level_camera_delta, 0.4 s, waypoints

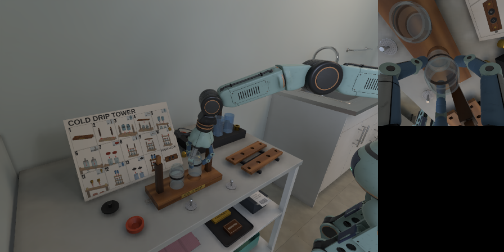R 37 463 673, -16 98 8, 42 0 91, 51, tips 0 -33 146, 29 16 146, -29 17 146. Base. Camera 568, 1 42 91, 100 -3 0

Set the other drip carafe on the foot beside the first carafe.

R499515499501500502485t500513496i486492496m517489494 B500500500
